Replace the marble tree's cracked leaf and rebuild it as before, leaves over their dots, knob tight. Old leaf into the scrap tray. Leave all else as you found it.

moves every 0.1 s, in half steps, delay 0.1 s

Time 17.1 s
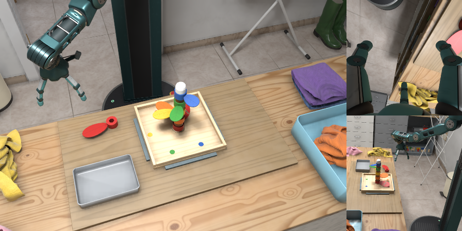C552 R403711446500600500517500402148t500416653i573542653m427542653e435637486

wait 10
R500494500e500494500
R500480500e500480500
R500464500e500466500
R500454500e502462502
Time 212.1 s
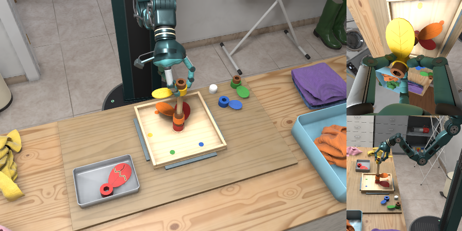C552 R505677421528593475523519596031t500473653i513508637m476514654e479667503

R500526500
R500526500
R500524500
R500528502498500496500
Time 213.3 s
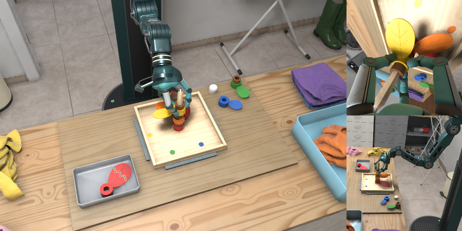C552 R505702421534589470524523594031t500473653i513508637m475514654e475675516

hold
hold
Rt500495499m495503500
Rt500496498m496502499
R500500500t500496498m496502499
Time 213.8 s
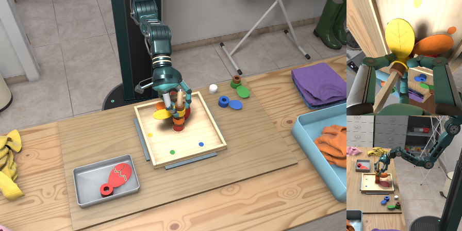C552 R505703421534589470524523594032t500472653i513508637m475515654e475675516

Rt500493500i501500500m495503500
Rt500491501m495503500
Rt500494501
Rm498501499
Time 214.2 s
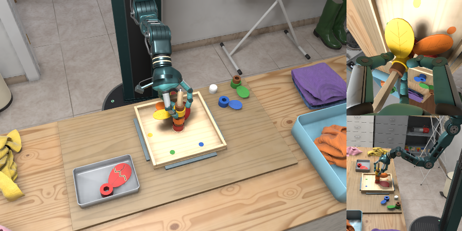C552 R505703421534589470524523594042t500463652i513508637m469518654e475675516

hold
hold
R496482502t500500493i515509500m499500492
R492466506t500504488m504498485
R486462514t500506488i511507500m503498490
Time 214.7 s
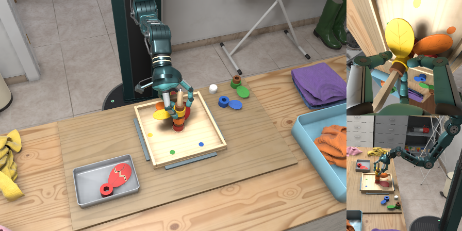C552 R505701421534589470524523594046t500461651i516509637m468519651e475675516

R477468521t500507499i498499497m503498503
R469480529t500497503i502501500m497502502
R469490537t500499498m501499494
R491498544504506502500t500501493m500500494
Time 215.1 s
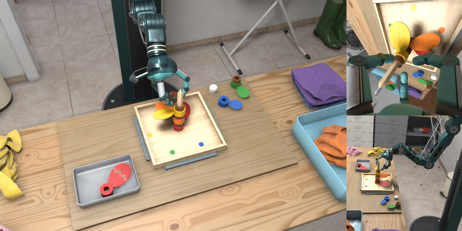C552 R500695426534589470524523594047t500467644i525514636m470517645e473676518

R520504551506512506500i501500500m501500497
R552510556510514508500t500506496i492496496m506496499
R572516560512514510500t500500499i501500500m501500498
R582516561514512512500i502501501
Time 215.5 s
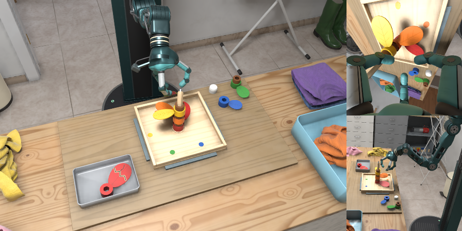C552 R503695436529591471530520593045t500469637i526515636m472516639e474678525

R584518559514512512500
R586518555514512510500
R586518555514510510500
R586520553514510510500
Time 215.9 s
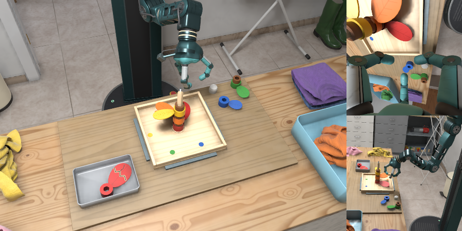C552 R521699450518596477537515592048t500468637i528516637m472516637e483677526

R586522551514510508500
R586522551514510508500
R586524551514510508500
R586526549514510506500
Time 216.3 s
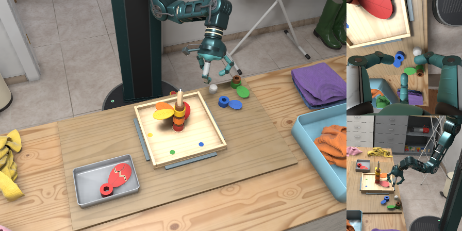C552 R540704461509599486544509589048t500468637i528516637m472516637e495673525

R587528547514512506500
R583532545514512506500
R575536542514510506500
R553536532510508504500
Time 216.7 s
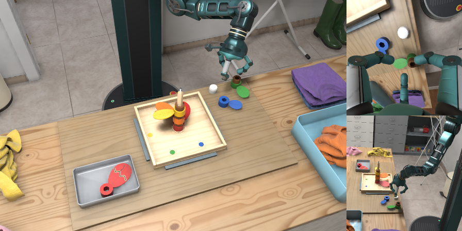C552 R558710472502600495551503586048t500468637i528516637m472516637e510666523

R529530517506506502500
R512518506
hold
hold
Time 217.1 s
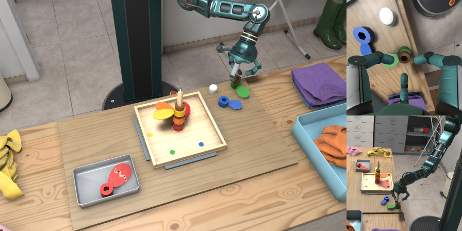C552 R566717477500600500555500583048t500468637i528516637m472516637e518660522

hold
R500502500
hold
hold
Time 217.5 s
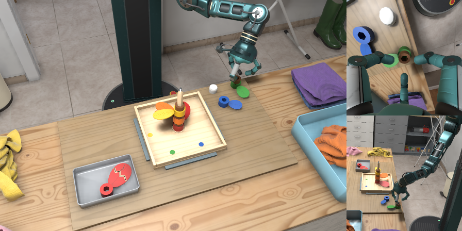C552 R566717477500600500555500584048t500468637i528516637m472516637e517660522

hold
R500510500
R500520502
R500524502
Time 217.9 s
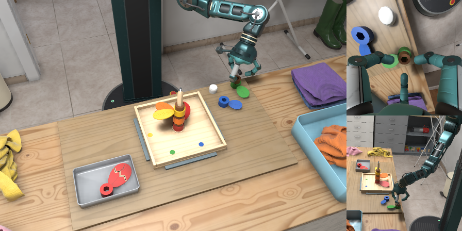C552 R566718477500600500555500584048t500468637i528516637m472516637e518660522

R500528500
R500536500500502500500
R500544500
R500540500
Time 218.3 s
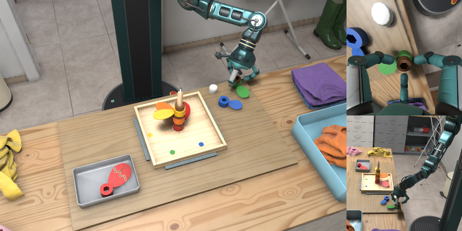C552 R566725477500600500556500583048t500468637i528516637m472516637e518659522

R500528500
R500514500
hold
hold
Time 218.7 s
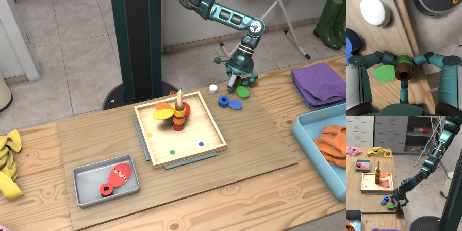C552 R566731477500600500556500583048t500468637i528516637m472516637e519658521

Rt500502500i498499500m502499500
Rt500505500i496498500m504498500
Ri495497500
Rt500504500i495497500m505497500
Rt500505500i495497500m505497500
